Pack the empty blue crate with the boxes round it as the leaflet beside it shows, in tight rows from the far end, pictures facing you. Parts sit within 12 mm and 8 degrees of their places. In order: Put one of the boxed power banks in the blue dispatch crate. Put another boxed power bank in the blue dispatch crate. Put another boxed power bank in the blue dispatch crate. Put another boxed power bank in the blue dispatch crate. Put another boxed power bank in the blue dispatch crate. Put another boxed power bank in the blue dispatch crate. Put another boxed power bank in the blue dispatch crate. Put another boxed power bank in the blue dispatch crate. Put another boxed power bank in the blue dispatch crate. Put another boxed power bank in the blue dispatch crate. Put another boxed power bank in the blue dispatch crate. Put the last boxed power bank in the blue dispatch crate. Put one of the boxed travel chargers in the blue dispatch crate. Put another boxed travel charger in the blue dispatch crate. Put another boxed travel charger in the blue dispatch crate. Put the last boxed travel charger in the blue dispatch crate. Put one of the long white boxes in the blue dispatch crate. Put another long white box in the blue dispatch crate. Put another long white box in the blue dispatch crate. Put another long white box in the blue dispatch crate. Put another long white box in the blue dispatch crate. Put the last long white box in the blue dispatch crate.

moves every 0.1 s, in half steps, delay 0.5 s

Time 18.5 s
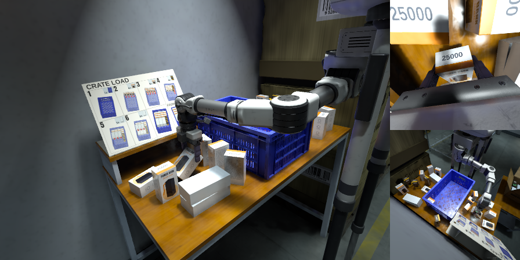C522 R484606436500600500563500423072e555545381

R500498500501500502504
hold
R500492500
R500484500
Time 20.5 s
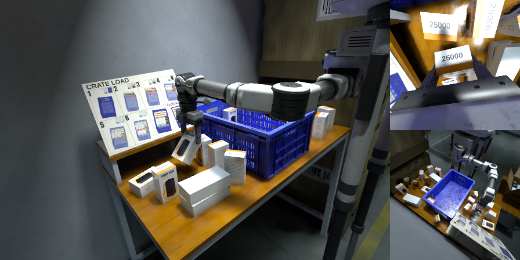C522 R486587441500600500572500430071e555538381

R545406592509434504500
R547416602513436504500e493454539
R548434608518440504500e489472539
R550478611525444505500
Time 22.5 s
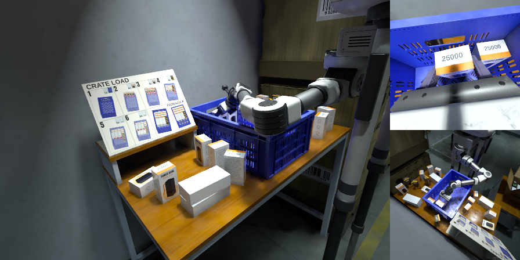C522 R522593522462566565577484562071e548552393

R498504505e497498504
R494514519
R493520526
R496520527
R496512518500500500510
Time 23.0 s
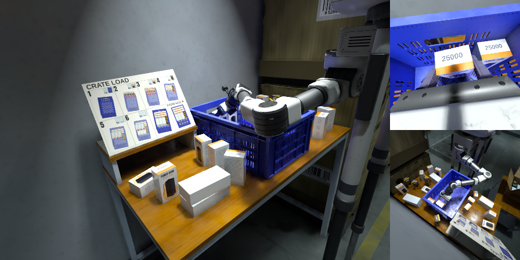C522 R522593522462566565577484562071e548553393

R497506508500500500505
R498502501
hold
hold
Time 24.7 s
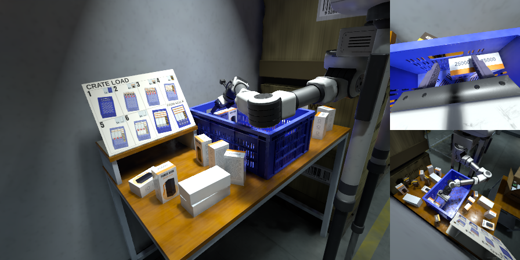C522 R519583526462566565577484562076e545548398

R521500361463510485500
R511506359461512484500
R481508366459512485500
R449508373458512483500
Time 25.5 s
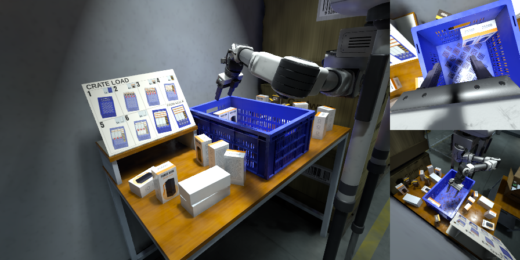C522 R524561491476588541582496557070e557522381

R434570428473508487500
R461606455479506490500
R483612480488504495500
R495592494
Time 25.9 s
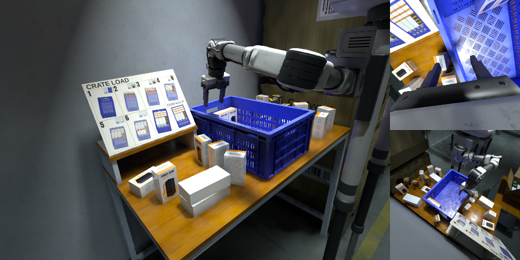C522 R509562468490598517587500549070e560518380

R499556498
R499526498
hold
hold
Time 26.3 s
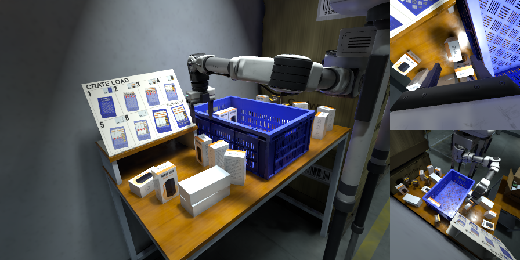C522 R497577455500600500590500544070e555521384

hold
R500522500
R500546500
R500558500
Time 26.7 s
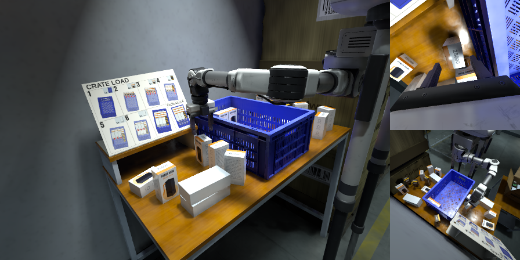C522 R497587454500600500590500544070e554526384

R498550501501498502473
R500534500
R500516500
hold
hold
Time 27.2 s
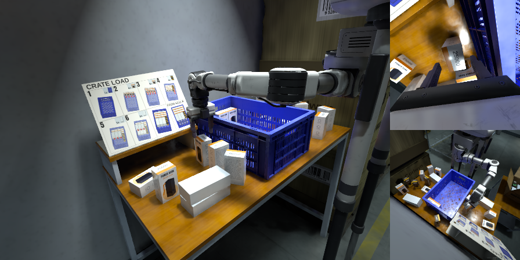C522 R497592454500600500590500544070e554529384

hold
hold
R500500500500500500494
hold
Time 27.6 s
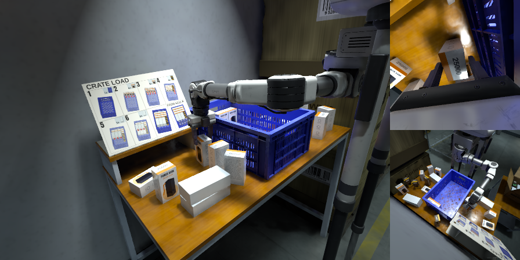C522 R497599454499600500589501545055e553532384

hold
R500470500
R500438500500494500500
R500398500501482502500
R500372500504468503500
R500358500504458503500
R499358503504454503500
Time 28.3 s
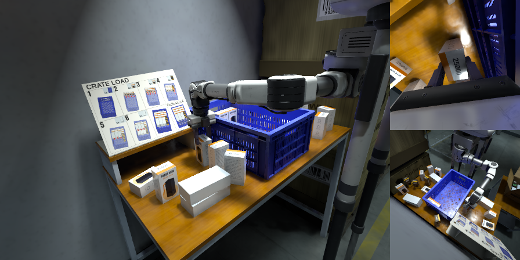C522 R497599454500600500589500545047e553532384

R502360513503450501500
R506362526505448502500
R517378554505444502500e495448539
R527400583505442502500e478474549
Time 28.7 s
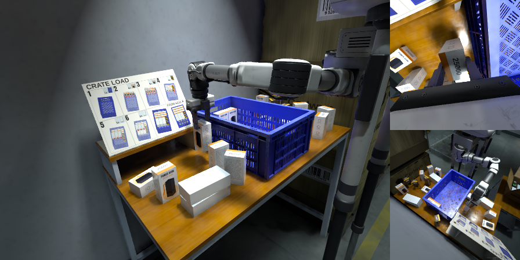C522 R497581454499600501583501555047e555523384

R534434611507442501500e460498563
R540468626507440501500e463494568
R541504629506440499500
R541532625508440498500e474492567
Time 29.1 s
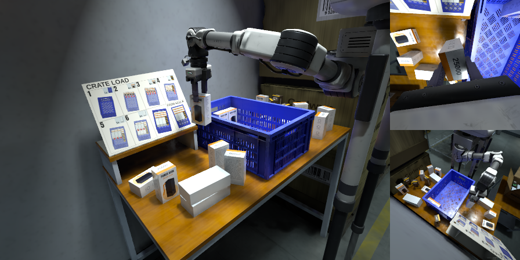C522 R498549458496600504555499584047e558508388

R535566608509442500500e465532554
R527596587509444500500e465548541
R518620561508446498500e472550523
R513630538508448498500
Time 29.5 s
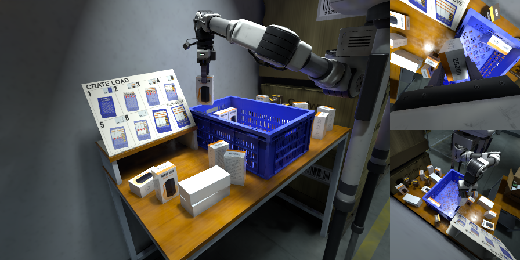C522 R505537481494600506515495599047e552504400

R508636525508450498500
R505634518508456498500
R504618512507466496500
R504594507505478497500
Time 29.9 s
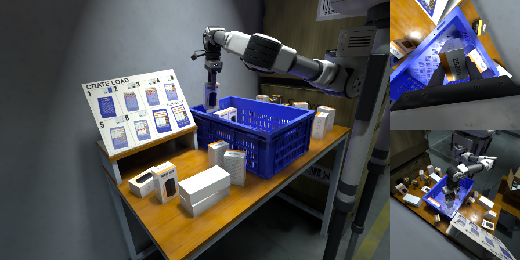C522 R512553503491599509475489596047e545508412

R503556501502488499500
R502522499
R499502498
hold
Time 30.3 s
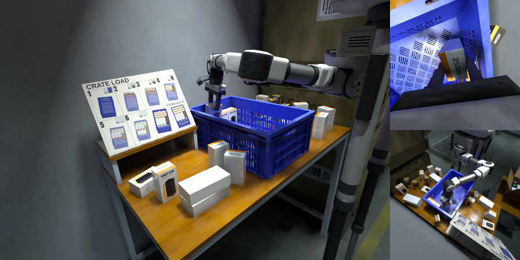C522 R513581508489599511445485582047e541518414

hold
hold
R496506513
R493516526
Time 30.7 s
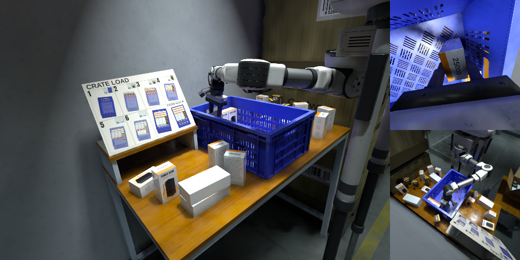C522 R514591509489599511438484577047e540524414

R493522530
R495518525501500502510
R497510515501500502505
hold
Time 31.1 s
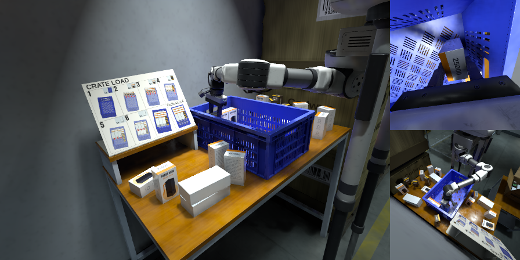C522 R514592509489599511438484577047e540524414

hold
hold
hold
hold
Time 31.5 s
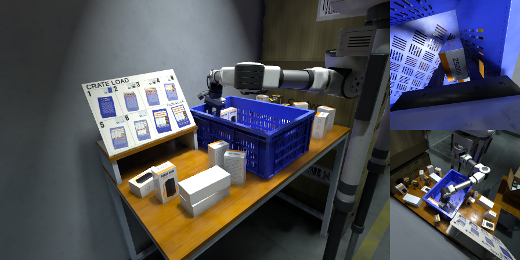C522 R512596514489599511438484577047e538526420

hold
hold
hold
hold
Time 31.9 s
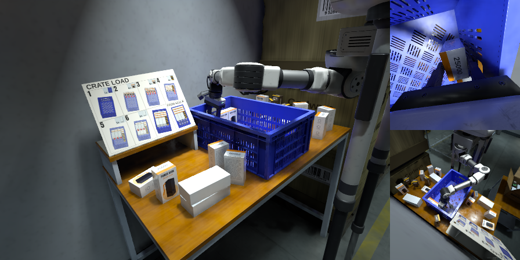C522 R512596515488599511438484577052e538527420

R500502500
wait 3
R503474496
R504446491
R499426476
R488422459499500498518
R472420431
R458422405496500497500e527476434
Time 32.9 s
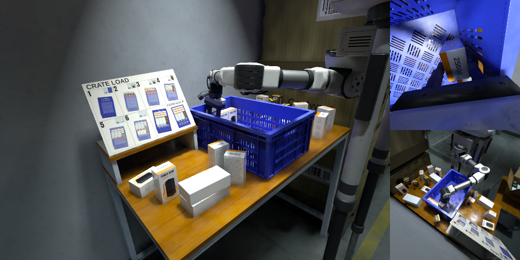C522 R512596515488599511438484577052e538527420

R448438385496500497500
R444456378495500496500
R443478374495500496500
R441492371495500496500
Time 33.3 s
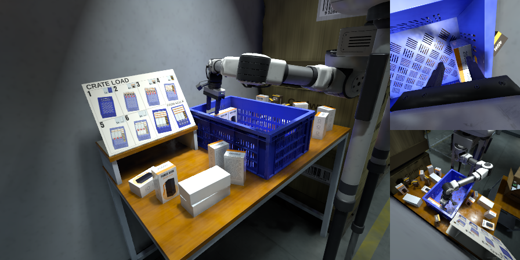C522 R511581508489599511438484577052e540520416

R442504368495500496500
R442510368494500496500
R443514370494500496500
R443518372494500496500
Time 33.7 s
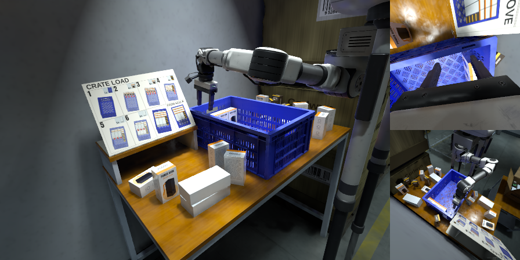C522 R500569485491599509438488577070e546516401

R442524373495498496500
R442528373496498497500
R442528373495500498500
R443530372495500498500
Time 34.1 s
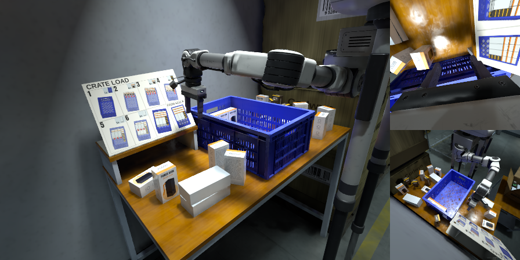C522 R488570457494600505438492578070e552518389

R443530374496500497500
R445532380496500497500
R457538407
R472544440496500500500
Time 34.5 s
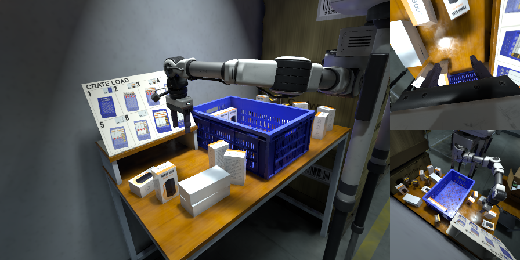C522 R477574434497600503437496578070e555522384

R485534474
R494516492498500501500
hold
hold
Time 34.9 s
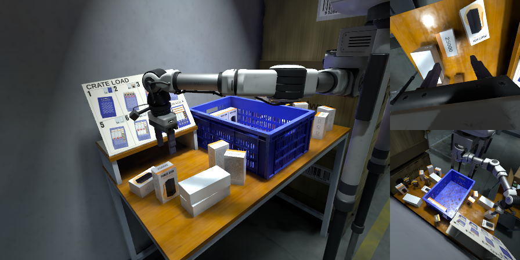C522 R465581405500600500437500578070e553526385

R499500503
hold
hold
hold
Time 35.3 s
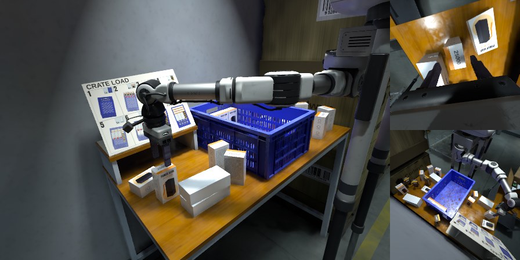C522 R462587399500600499437501578070e551530387

R501524502
R502546504500498500500
R502558504
R498550501500498500472
R500534500
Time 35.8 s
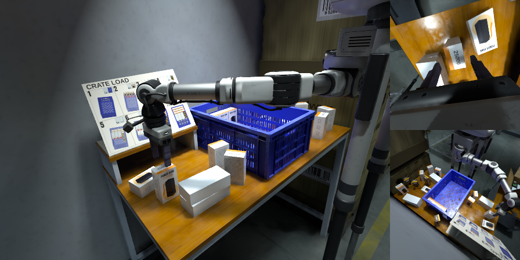C522 R462587400500600499437501578070e551530387

R500514500
R500504500
hold
hold
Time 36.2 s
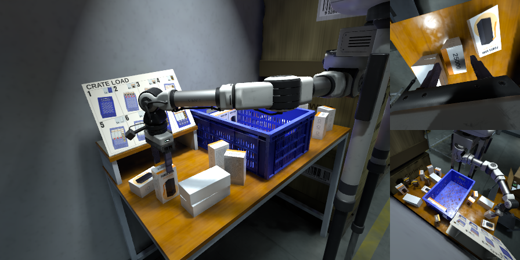C522 R462593400500600499437501577070e551534386

hold
hold
R500500500500500500494
hold
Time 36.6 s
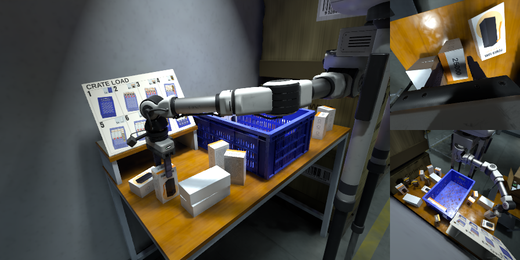C522 R462599400500600499436501577049e551536386

hold
R502476504
R505448511
R517418534501500502500
R531402556
R539394572503500501500
R542394577503500501500
R544394578504502503500e514450497
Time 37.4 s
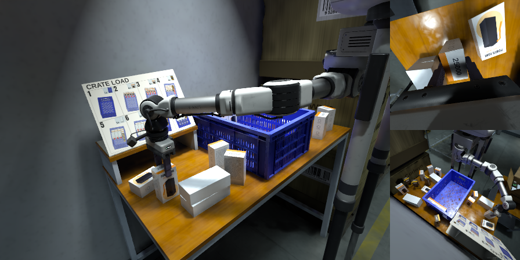C522 R462598400500600499436501577047e551535386

R543392579
R543390579503500501500
R544390581504500503500
R544394581
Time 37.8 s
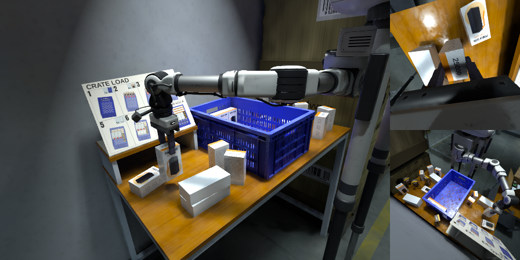C522 R468580410499600500436500577047e554525384

R545398583504500503500
R548416594504500503500e491476527
R556438606504500503500e486492525
R561466615504502503500
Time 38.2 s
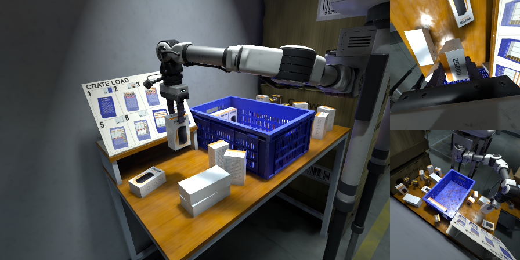C522 R475561424498600501437498577047e557514385

R565486618504502503500e484492531
R565496619504500503500e476504537
R564502620504500503500e469512545
R560522613504500503500e469514545
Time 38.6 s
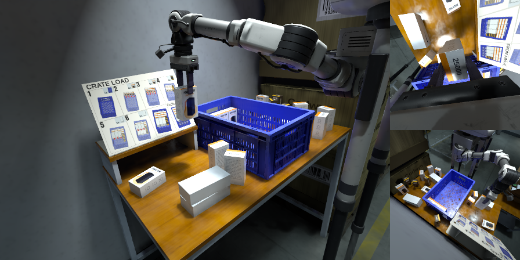C522 R484540442496600504437495577047e558505389

R554546601
R535584563503500501500
R515616528505502502500
R503634505
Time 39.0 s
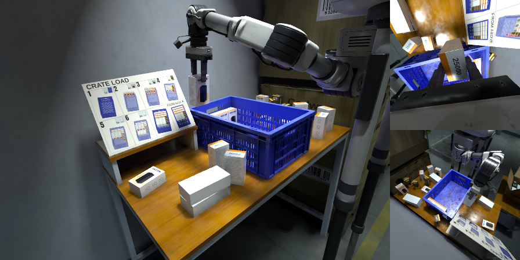C522 R499534469493600506437491577047e554504396

R499636498503500501500
R499634498503500501500
R499630498504500503500
R499614498e495560489
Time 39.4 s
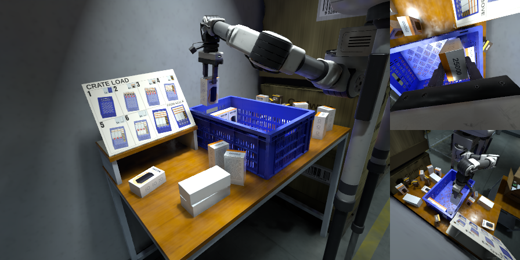C522 R510543489491599508438489577047e548508403

R500592500e495554494
R500554500e496534500
R500520500e499514498
R501502497e500502500
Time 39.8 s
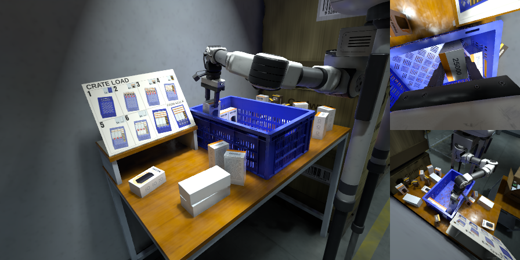C522 R510572490491599511438486577047e546522399

Re502494499
hold
R500496500
hold
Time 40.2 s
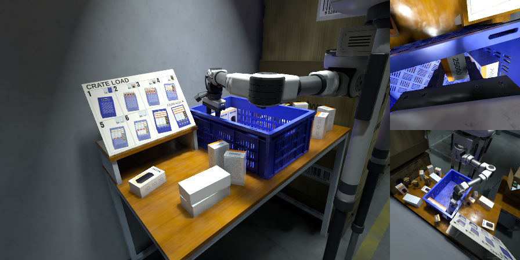C522 R510592490490599512438485577047e545533397

hold
R488506506
R473514514
R465512524
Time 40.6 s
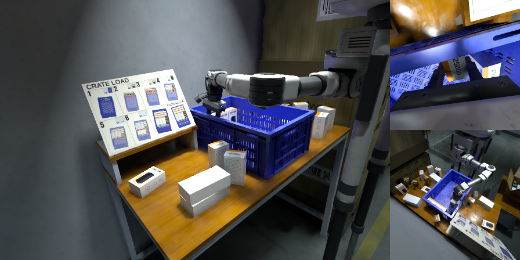C522 R510593490490599511438485577047e545532397

R465504533
R466498540501500502500
R467498541
R472500537
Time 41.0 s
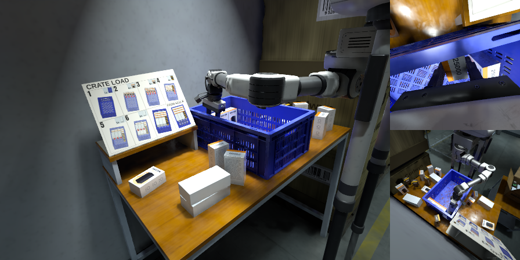C522 R509593490490599512438485577047e545533398

R477504530500500500510
R488504515500500500505
hold
R500500500501500502500
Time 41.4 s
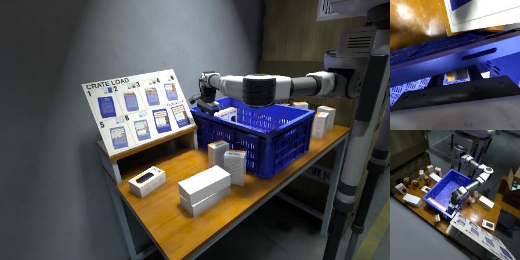C522 R502595496490599511438485577047e541534406

hold
hold
R503474496
R505446493500502500500
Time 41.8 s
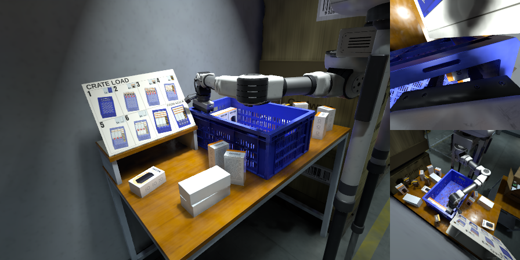C522 R497596502490599511438485577047e539535413

R505422493498514501500
R508414498495530503518
R523404519493556504500
R543404545490578507500
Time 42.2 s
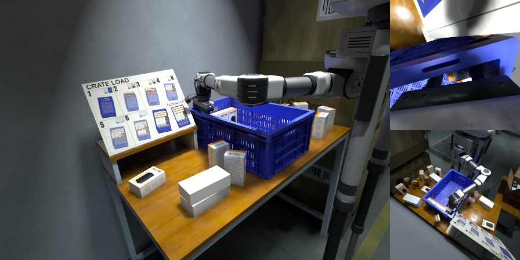C522 R497596503489599512438484577052e539535412

R567436569488592508500
R580474582488596508500
R583496588490598507500
R582500586490598507500
